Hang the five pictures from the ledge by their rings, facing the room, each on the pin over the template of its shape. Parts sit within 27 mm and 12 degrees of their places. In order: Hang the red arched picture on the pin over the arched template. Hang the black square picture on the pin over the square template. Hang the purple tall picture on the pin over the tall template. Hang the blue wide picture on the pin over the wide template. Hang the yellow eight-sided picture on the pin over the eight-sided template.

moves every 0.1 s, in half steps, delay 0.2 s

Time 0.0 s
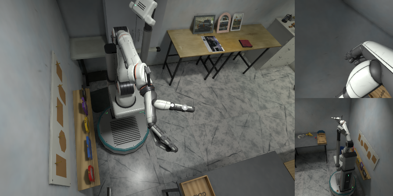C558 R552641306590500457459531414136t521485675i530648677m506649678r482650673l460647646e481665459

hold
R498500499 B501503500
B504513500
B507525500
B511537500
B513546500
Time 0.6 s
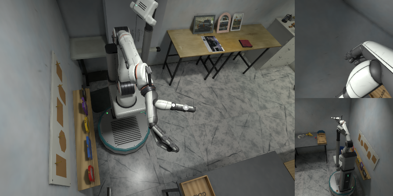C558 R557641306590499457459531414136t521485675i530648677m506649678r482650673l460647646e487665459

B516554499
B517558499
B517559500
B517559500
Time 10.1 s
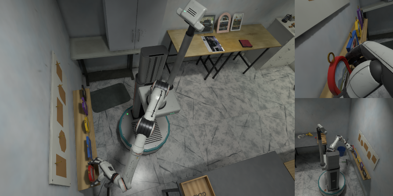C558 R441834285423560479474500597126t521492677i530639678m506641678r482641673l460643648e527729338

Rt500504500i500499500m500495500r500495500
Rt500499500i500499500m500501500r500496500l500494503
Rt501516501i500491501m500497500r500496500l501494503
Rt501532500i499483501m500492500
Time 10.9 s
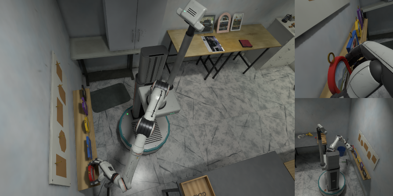C558 R441834285423560479474500597104t521506677i530630678m506631678r482625673l462626655e527729338

hold
Rt502536498
hold
R501496503t502535498i499477500m500488499l500503499
R501494503
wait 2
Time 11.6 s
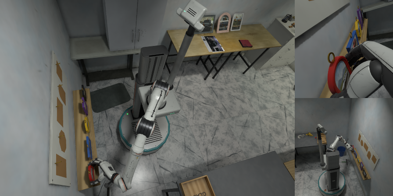C558 R441834285423560479474500597104t521505677i530630678m505631678r483624673l461625656e527729338

hold
R501480503
R505462504
R515446511
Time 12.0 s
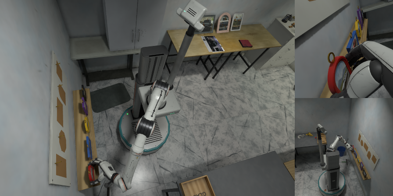C558 R441833285423560479474500597104t521505677i530630678m505631678r482624673l461625656e527727338

R528438520
R540430538
R546430559
R537432577
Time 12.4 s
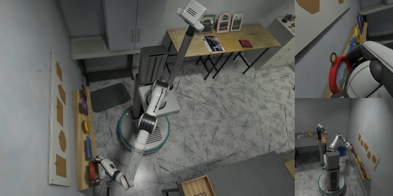C558 R447820289423560478473501596103t521505677i530629678m505631678r483624673l461625656e530712342

R522434585t501534498i499479500
R504440592
R491444597
R479448598t502533498
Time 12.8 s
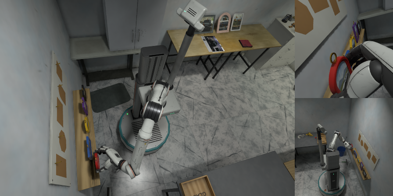C558 R452806306423560477473501596103t521505677i530629678m505631678r483624673l461625656e534692353

R471450597
R463454595503504499500
R457456593
R454458591t502532498i500480500
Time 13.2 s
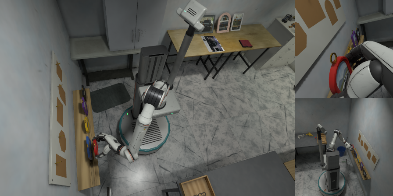C558 R446796327423560478473501596103t521505677i530629678m505631678r483624673l461625656e532678367

R452458590
R450458589
R448458588t502531499i499481500m501489499
R448460588t502530499i499482500
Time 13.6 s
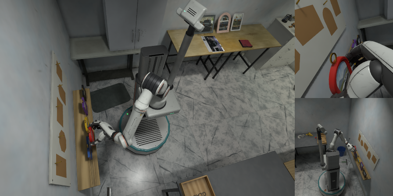C558 R435787347424561478473501596103t521505677i530629678m505630678r483624673l461625656e530669381

R448460588501502498500t502529499m501490499
R450458589m501490500
R450458589i499483500
R451458587
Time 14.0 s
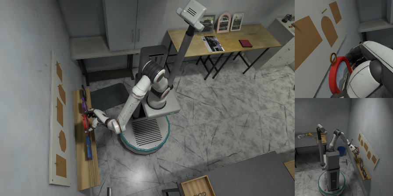C558 R423778366425562478473501596103t521505677i530629678m506630678r483624673l461625656e531663396

R451456587t502528499
R452454590
R452456590502502501500
R453456588
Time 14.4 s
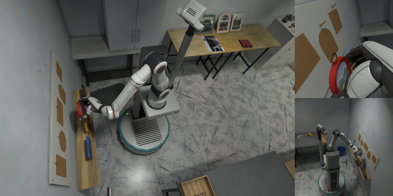C558 R412770385425562478473501596103t521505677i530629678m506631678r483624673l461625656e534659407

R452456586
R452458579t502527500
R454462571m500491500
R465472552
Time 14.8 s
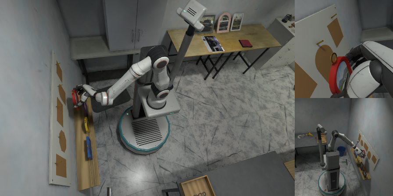C558 R402761404425562478473501596103t521505677i530629678m506630678r483624673l461625656e536658414

R477480531t502530499m500490499
R489488515t502532498i499482500
Ri499481500
Rt502531499
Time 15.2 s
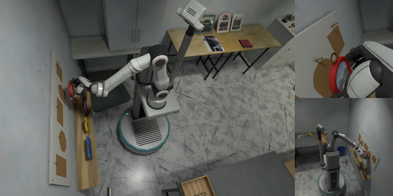C558 R396757412425562479473501596103t521505677i530629678m505630678r483624673l461625656e536658415

Rt501530499i499482501
Rt501528500m501490500
R502498501
R496498498
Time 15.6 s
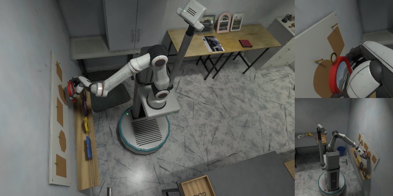C558 R396757412425562479474501597103t521505677i530629678m505630678r483624673l461625656e535658415

R485498495502500496500t502534498i499480500m501489499
R477500492504500495500t502538497i499478499m501488499
R473500492504500495500t502539497i499477500m501487499l499501500
R476500491502500496500t502538497
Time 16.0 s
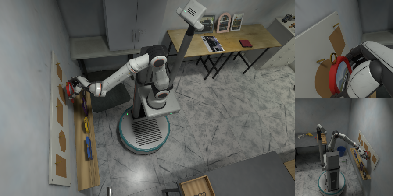C558 R392757411426564480474500597103t521505677i530629678m506630678r483624673l461625656e532659414

R477500492501500498500t502536497i499478500m501488499
R481504493t501535498i499479500
R485504495
R489504495t501533498
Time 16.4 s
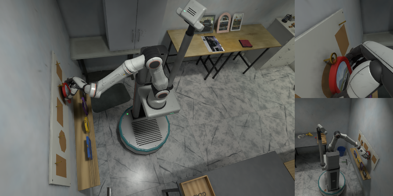C558 R387758410427566481474499597103t521505677i530629678m506630678r483624673l460626655e527661413

R491504496i499480500m500489499
R495508497
R497510497t501532498
R499510497
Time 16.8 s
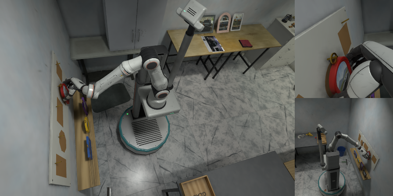C558 R384760409427566481475499597103t521505677i529629678m505630678r483624673l460626655e524662412

R499504497
Rt501530499i500481500
Rt501529499i500482500m501490500
Rt500528499
R499504497t500514500i500491501m501495500
Rt499500500i500500501m499500500
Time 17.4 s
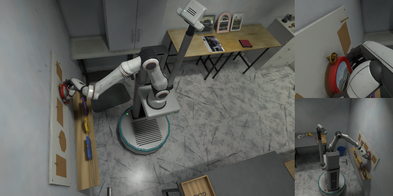C558 R384761409427565482475499597103t522505677i529629678m505630678r483624673l460626655e523662412

Rt500499500i500501500m500501500r500501500l500501500
Rt500499500i500501500m500502500r500502500l500502499
Rt500499500i500502500m500502500r500503500l500502499
Rt500498500i501503500m500503500r500504500l500504499
Rt499492500i501509500m500508500r500513500l499513495
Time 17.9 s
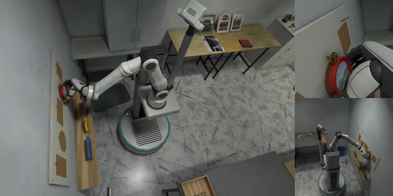C558 R384761409427565482475499597108t522502677i528631678m505632678r482626673l461625656e523662412

Rt500492500i502510500r500513500l499514495
Ri502510500m501504500l500510496
Rt500498500i503506500
Rr500501500l500502499
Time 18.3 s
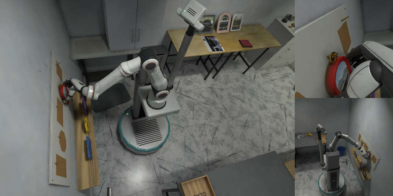C558 R384762409427566481475499597125t521494677i528641678m505640678r482639673l460638651e523662412

Ri502500500
hold
Ri502499500
R511498501i502497500
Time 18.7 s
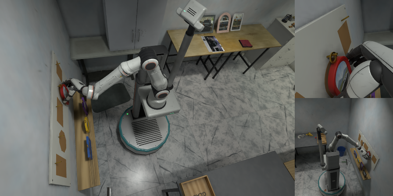C558 R384762409427566481475499597128t521493677i530645678m506640678r482641673l460641649e523662412

R528494506i502496500
R547500517i500498500m500501500r500501500
R562512533i498499500
R564534547
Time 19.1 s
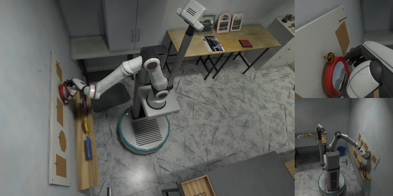C558 R389761411427566481474499597126t521493677i532641678m506640678r482641673l460641649e527660413

R557552557i499500500
R548564564
R542568566499502502500
R540572567
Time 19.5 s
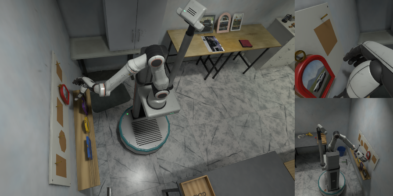C558 R402772423427565480474499596127t521493677i530641678m506641678r482641673l460641649e531659417

R536576565
R528578564501502503500
R522580563
R515582562501502503500
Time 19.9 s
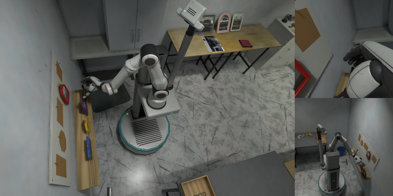C558 R409789437426564480474500597127t521493677i530641678m506641678r482641673l460641649e521663420

R507582561
R499586559499502502500
R492586556
R491584553501502503500
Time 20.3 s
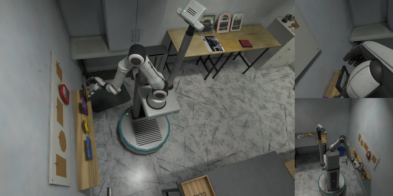C558 R410807451425563479474500596127t521493677i530641678m506641678r482641673l460641649e503673428

R489574548
R491562540
R494542528
R497522516
